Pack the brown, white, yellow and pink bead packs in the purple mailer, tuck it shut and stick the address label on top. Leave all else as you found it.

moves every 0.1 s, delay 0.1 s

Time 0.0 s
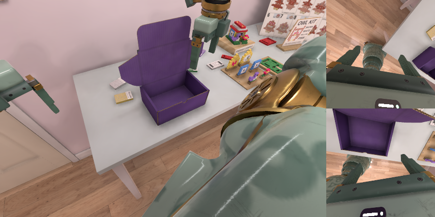C550 R532567357501600500563499578110e583484314 L427567293500600500563500578110e401520226 E449550

hold
R500497499 L501497499e501493498
R501492499e502494500 L501491499e504481497
R502484499e504487500 L501483499e508470495
R502478499e504482500 L501477499e510464495
R501473499e503479499 L501473499501500501500e511463495
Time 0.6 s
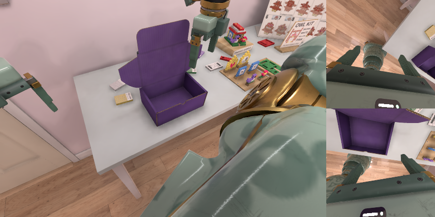C550 R531566358501600500563499577110e583485315 L426566294500600500563500578110e401517226 E449550

R500474499e503480499 L500474500e510468496
R500479500e503481501 L500478500500500500500e508474497
R500480500500500501500e503481501 L500480499e507476498
R500479500e503480501 L500479499e507476498
R500478499e502480502 L500479500e507476498
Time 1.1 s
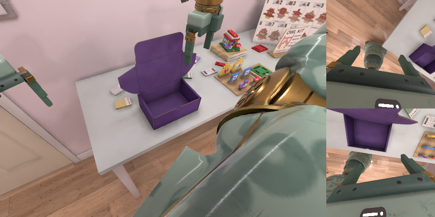C550 R528565361500600500563500578110e580486318 L422565296499600500563501578110e402512227 E449550

R500478499e502480502 L500479500e507476498
R500478500e501480502 L500479500e506477498
R500479500e501480502 L500478500e506477498
R500479500e501481503 L500479500e506477499
R500481500500500499500e501482504 L500481500e505479499
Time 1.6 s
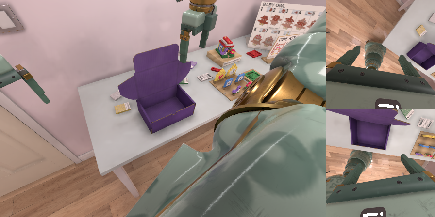C550 R524565363500600500563500577110e578487321 L419565299499600500563501578110e403511229 E449550

R500486500e501484505 L500486500e504483499
R499493500e500491504 Le502490500
R499498500
hold
hold
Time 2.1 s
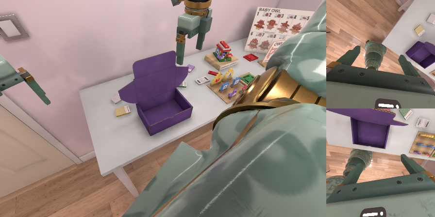C550 R522568365501600500563499577110e577488325 L417568301499600500563501578110e403511230 E449550

L500498499
hold
B501498498
B505493493
B509486487
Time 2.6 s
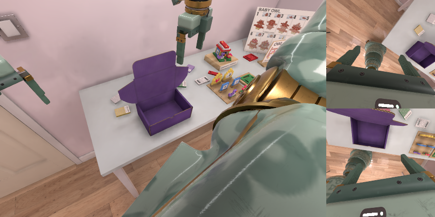C550 R523567365501600500563499577110e577488325 L417567301499600500563500578110e403511230 E449550

B513479480
B517472474
B520467469
B523463465
B525459462
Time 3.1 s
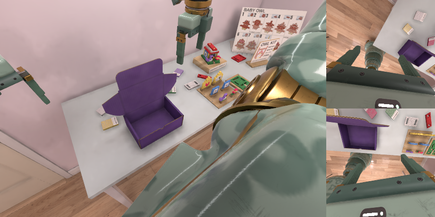C550 R523567365501600500563499577110e576488323 L417567301499600500563500578110e403511227 E449550

B526456459
B527455458
B528455457
B527455458
B526456459
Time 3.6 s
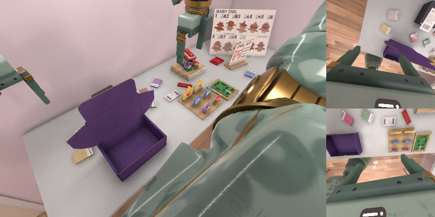C550 R523567365501600500563499577110e575488322 L417567301499600500563501578110e403511225 E449550

B524460462
B522464466
B519469471
B516474476
B512480481
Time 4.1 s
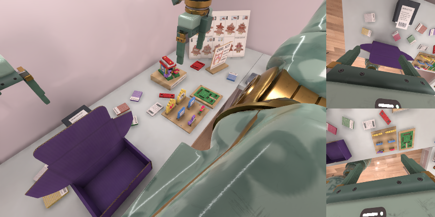C550 R523567365501600500563499577110e576488323 L417567301499600500563501578110e403511227 E449550

B508487487
B504494494
L499499497500500499500
hold
L500500499
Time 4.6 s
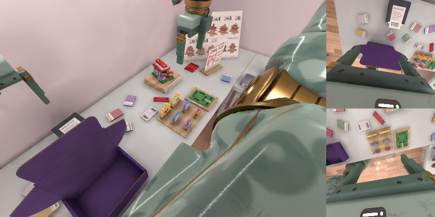C550 R523567365501600500563499577110e577488324 L417567301500600500563500578110e403511230 E449550

hold
hold
hold
hold
E505500
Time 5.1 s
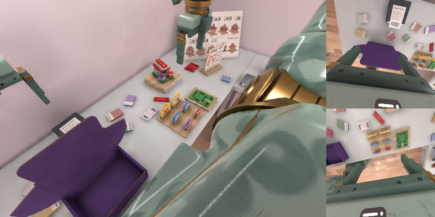C550 R523567365501600500563499577110e577488324 L417568301500600500563500578110e403511230 E449550

E525502
E557505
E591509
E619511
E633512
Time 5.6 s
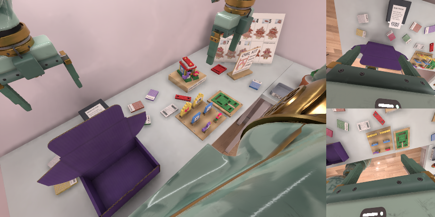C552 R555567355501600500580499560110e598487303 L437567319500600500580500560110e406511254 E463552

E631512
E613511
E582508
hold
hold
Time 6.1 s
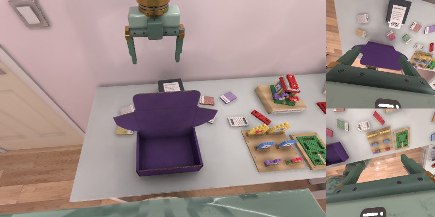C555 R615566303501600500600499504110e621486236 L498566340500600500600500504110e435510304 E498555

hold
hold
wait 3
B501498500
B502490500
B505478501
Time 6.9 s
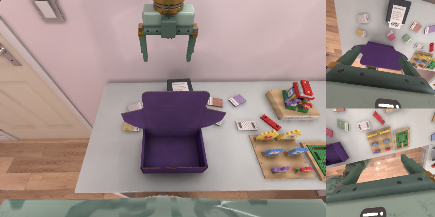C555 R618566298501600500600499499110e621486231 L502566340500600500600500500110e439510307 E500555

B507467502
B509458502
B511452501
B512450502
B511451502
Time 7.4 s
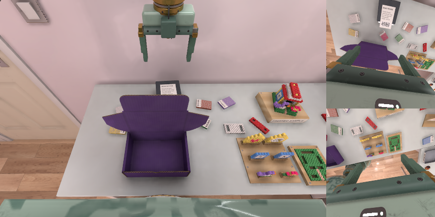C555 R618566298501600500600499499110e621486231 L502566340500600500600500500110e438510307 E500555

B510455502
B509462501
B507471501
B504483501
hold
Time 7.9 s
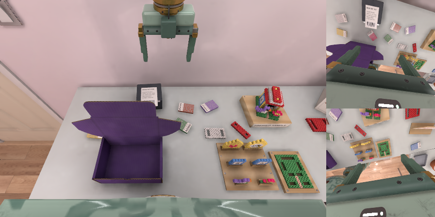C555 R618566298500600499600500499110e620486230 L502566340499600500600501500110e438510307 E500555

hold
hold
hold
hold
hold
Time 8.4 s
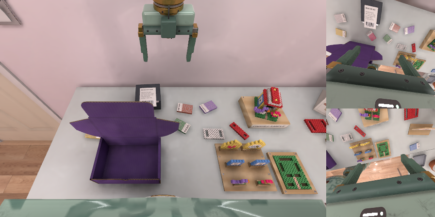C555 R618566298501600500600499499110e621486230 L502566340500600500600500500110e439510307 E500555

hold
hold
hold
hold
L491505501501505499500
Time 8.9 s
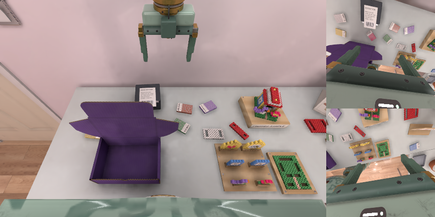C555 R618566298501600500600499499110e621486230 L502566340500600500600500500110e439510307 E500555

L480512503501510499494
L468519506502516498500
L460523508502520497497
L456526508502522497500
L456527508503523497496
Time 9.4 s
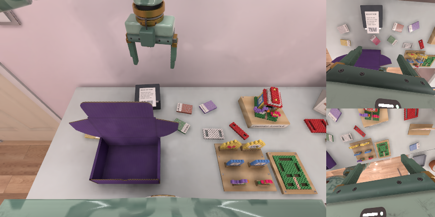C555 R618566298501600499600499499110e621486230 L490573342503600502598498478101e425517308 E500555

L456527506503523497500
L455527504503523497496
L455528502503524497500
L455528499503524497496
L455528495503524498500
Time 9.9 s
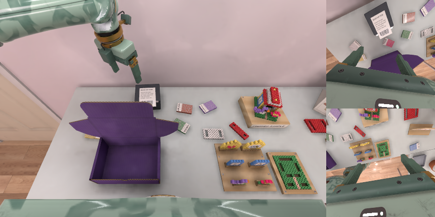C555 R618566298501600500600499499110e621486230 L467588345511599504579494439093e402533302 E500555

L456528492503525497496
L457528488503525497500
L458528485503524497496
L459528481503524497500
L460528478503524498496
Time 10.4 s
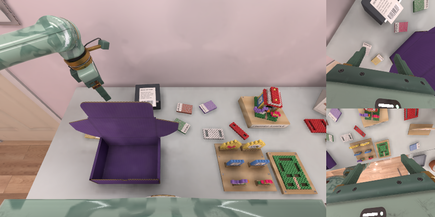C555 R618566298501600500600499499110e621486230 L444603341518598503545495411081e384546287 E500555

L461527475503524498500
L462528475502523497495
L465532476502522497500
L470536478502520498500
L481540482502515498500
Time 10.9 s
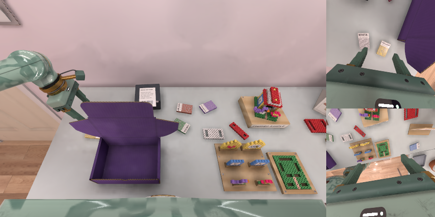C555 R618566298501600500600499499110e621486231 L424619329524597499504498400072e372552270 E500555

L491542487501510499500
L499535493501506500500
L503524497
L503511499
L501503499500500500500
